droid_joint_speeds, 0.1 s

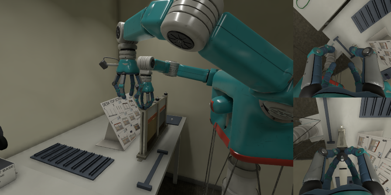R joints 98 33 -72 85 -81 94 -50, 473 -54 278, 1 0 -100, 54 -84 1, 20, tips 0 -16 122, 16 0 122, 0 17 122, -17 0 122. L joints 116 48 -90 81 -61 91 48, 500 152 372, 0 0 -100, 99 -11 0, 50, tips 0 32 123, 32 0 123, 0 -32 123, -32 0 123. Torso joints 396. Base. Camera 335 708 477, 16 -97 -19, -98 -17 3

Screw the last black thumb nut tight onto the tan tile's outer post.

[0.03, 0.00, -0.06, -0.10, 0.13, -0.03, 1.96, 0.96, 0.000, 0.000, 0.000, 0.000, 0.000, 0.000, 0.000, 0.000, 0.000, 0.000, 0.000, 0.000, 0.00, 0.00, 0.00, 0.00, 0.00, 0.00, 0.00, 0.60, 0.000, 0.000, 0.000, 0.000, 0.000, 0.000, 0.000, 0.000, 0.000, 0.000, 0.000, 0.000, 0.000, 0.000, 0.000, 0.00]
